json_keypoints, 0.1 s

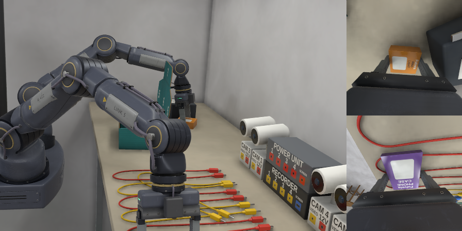R 401 -738 17, 1 -28 -96, 100 5 0, 89. L 665 182 22, 16 -8 -98, 46 89 0, 75. Base. Camera 234 -1405 466, 22 94 -25, 97 -21 7
{"right": {"points": [399.9, -705.1, 132.0, 346.8, -741.2, 16.8, 455.7, -735.4, 16.5]}, "left": {"points": [646.0, 192.3, 139.9, 686.6, 224.3, 21.7, 642.6, 140.3, 21.9]}, "base": [0.0, 0.0, 0.000]}

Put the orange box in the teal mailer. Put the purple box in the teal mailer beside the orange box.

{"right": {"points": [399.5, -705.4, 132.7, 347.8, -741.1, 17.5, 453.6, -735.5, 17.0]}, "left": {"points": [646.4, 192.2, 139.6, 686.5, 223.4, 21.4, 643.4, 141.0, 21.5]}, "base": [0.0, 0.1, 0.000]}
